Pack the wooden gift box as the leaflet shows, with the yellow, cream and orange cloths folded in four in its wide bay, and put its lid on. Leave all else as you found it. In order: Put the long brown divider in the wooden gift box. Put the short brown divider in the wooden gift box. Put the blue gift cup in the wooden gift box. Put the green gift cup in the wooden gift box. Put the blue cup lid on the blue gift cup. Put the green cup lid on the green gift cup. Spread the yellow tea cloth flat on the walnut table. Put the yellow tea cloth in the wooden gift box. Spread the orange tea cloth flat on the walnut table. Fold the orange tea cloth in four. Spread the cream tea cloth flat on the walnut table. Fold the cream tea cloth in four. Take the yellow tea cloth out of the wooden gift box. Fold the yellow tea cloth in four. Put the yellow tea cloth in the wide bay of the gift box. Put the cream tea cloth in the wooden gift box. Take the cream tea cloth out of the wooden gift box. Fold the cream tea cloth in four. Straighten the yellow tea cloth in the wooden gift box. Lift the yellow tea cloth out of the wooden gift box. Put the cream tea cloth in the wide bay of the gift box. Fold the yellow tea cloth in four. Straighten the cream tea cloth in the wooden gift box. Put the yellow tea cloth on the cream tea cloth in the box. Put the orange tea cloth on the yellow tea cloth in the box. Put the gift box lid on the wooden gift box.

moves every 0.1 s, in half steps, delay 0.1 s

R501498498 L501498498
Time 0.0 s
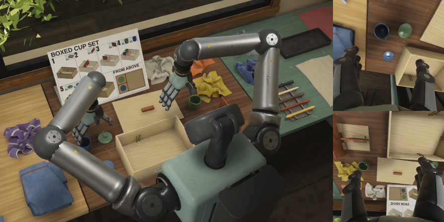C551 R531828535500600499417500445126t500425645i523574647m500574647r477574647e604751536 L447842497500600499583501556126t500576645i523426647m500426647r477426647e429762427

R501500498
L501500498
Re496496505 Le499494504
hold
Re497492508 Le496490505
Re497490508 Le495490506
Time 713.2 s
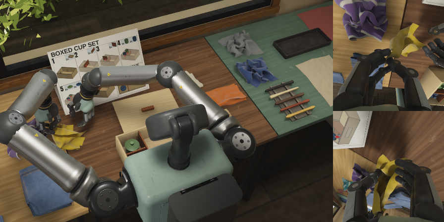C551 R424865532468594493585526454029t500476645i523523646m500523647r477523646e519775514 L402849503498600498588503548000t500504645i523496646m500487647r477503645e401753433

R496502499506486505500
R494502498506486505500
R494500498506486502500
R496500499506486502500
R496500499506484505500
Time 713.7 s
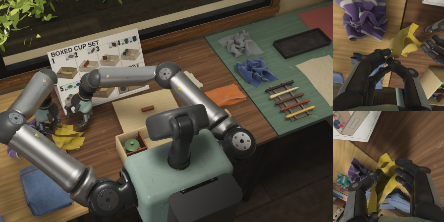C551 R422866532466594494590530468029t500476645i523523646m500523647r477523646e518775513 L402849503498600498588503548000t500504645i523496646m500487647r477503645e401753433

R497502498506484505500
R497502498505486504500
R494500498505486504500
R496500499506486505500e497514500
R497500498506486505500
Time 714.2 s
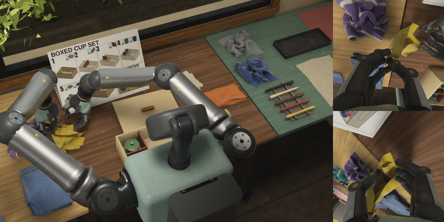C551 R419867532463593493592535483029t500476645i523523646m500523647r477523646e517776513 L402849503498600498588503548000t500504645i523496646m500487647r477503645e401753433

R497502500505486504500
R496500499505486504500
R494500498508486503500
R494500498508484503500e494516498
R496500499505486504500
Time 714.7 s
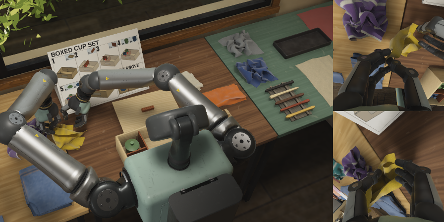C551 R417868531461592493592539498029t500476645i523523646m500523647r477523646e516777512 L402849503498600498588503548000t500504645i523496646m500487647r477503645e401753433

R497502500505486504500
R496500499506486505500
R497500498505486504500
R498500499505488504500e494514498
R498500499503490502500
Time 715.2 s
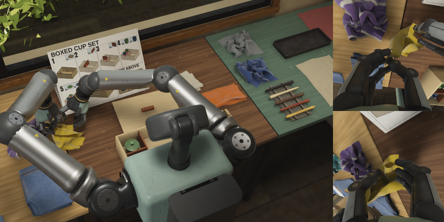C551 R415868532459591492590541512029t500476645i523523646m500523647r477523646e516779512 L402849503498600498588503548000t500504645i523496646m500487647r477503645e401753433

R498500499503494502500
R500498497503496502500
R501498498502496501500
hold
hold
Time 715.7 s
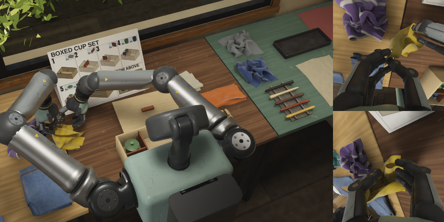C551 R415869532459591492589542517029t500476645i523523646m500523647r477523646e516780512 L402849503498600498588503548000t500504645i523496646m500487647r477503645e401753433

R506498499500502500500t500498500i500502500m500502500r500502500
R508496499498504499500t500497500m500503500r500503500
R510496500497508498500i500502500
R513496500495510496500
R516496500494512495500
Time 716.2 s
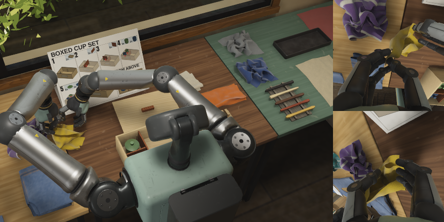C551 R416868532460591492591541511035t500473645i523525647m500525647r477526646e516779513 L402849503498600498588503548000t500504645i523496646m500487647r477503645e401753433

R516494500494514495500
R516494500495514493500
R517496501495516493500
R517496501494516495500
R519494502492514494500
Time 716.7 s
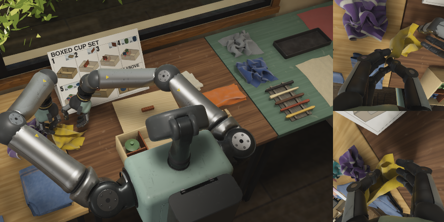C551 R420868532464593492593536496035t500473645i523525647m500526647r477526646e518778513 L402849503498600498588503548000t500504645i523496646m500487647r477503645e401753433

R517494501492514494500e496510499
R517496501493516492500e497512500
R519496502495516493500
R517494501494516495500
R517494501494514495500
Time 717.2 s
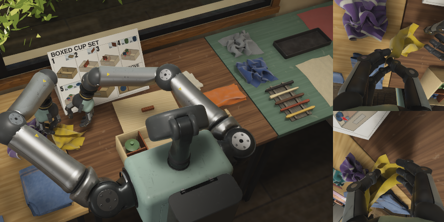C551 R424867533468594491593530481035t500473645i523525647m500526647r477526646e518779514 L402849503498600498588503548000t500504645i523496646m500487647r477503645e401753433

R517496501493514492500
R517496501493516492500
R518496499494514495500
R517496501494514495500
R516496500492516494500
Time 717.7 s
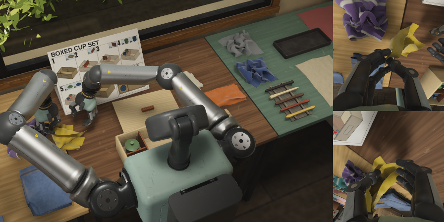C551 R428866533472595489591523465035t500473645i523525647m500526647r477526646e519778515 L402849503498600498588503548000t500504645i523496646m500487647r477503645e401753433

R514500496492514494500
R513504493494514495500
R513504493492516497500
R513506493492516497500
R512506491491514495500
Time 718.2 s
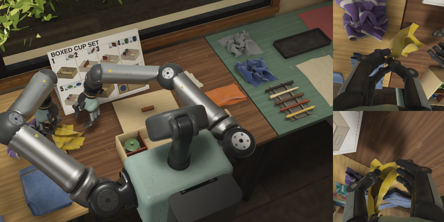C551 R431867532474596487586516451035t500473645i523525647m500526647r477526646e520779516 L402849503498600498588503548000t500504645i523496646m500487647r477503645e401753433

R511506489491514495500
R510506490492514497500
R512506491492514497500
R513506490492516497500
R513506490492516497500
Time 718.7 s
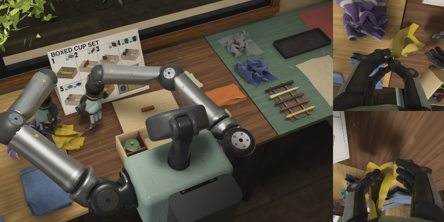C551 R433870530476595482578508437035t500473645i523525647m500526647r477526646e522782518 L402849503498600498588503548000t500504645i523496646m500487647r477503645e401753433

R512506491492514497500
R510508490492514497500
R507512488492514497500
R501516486494510498500
R494518485496506499500
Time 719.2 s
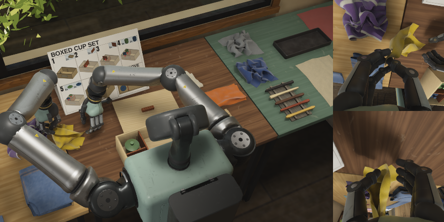C551 R435873527476595479569501428035t500473645i523525647m500526647r477526646e522786519 L402849503498600498588503548000t500504645i523496646m500487647r477503645e401753433

R490520484
R490520484
R490518487500500500500
R493514489
R496510492
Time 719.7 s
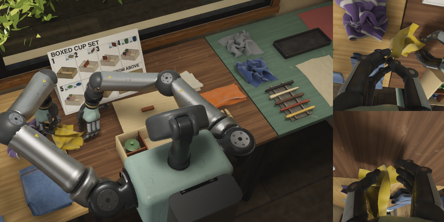C551 R431879523477595478568500427035t500473645i523525647m500526647r477526646e519790516 L402849503498600498587503548000t500504645i523496646m500487647r477503645e401753433

R501504496
hold
hold
Rt500502500i500498500m500498500r500499500
Rt500505500i500495500m500494500r500496500
hold
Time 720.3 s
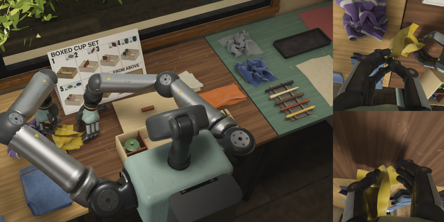C551 R431879523477595478568500427032t500474645i523524647m500524647r477525646e518790516 L402849503498600498588503548000t500504645i523496646m500487647r477503645e401753433

Rt500505500i500495500m500494500r500496500
Rt500505500i500495500m500494500r500496500
Rt500505500i500495500m500494500r500496500
Rt500505500i500495500m500494500r500496500
Rt500505500i500495500m500494500r500496500
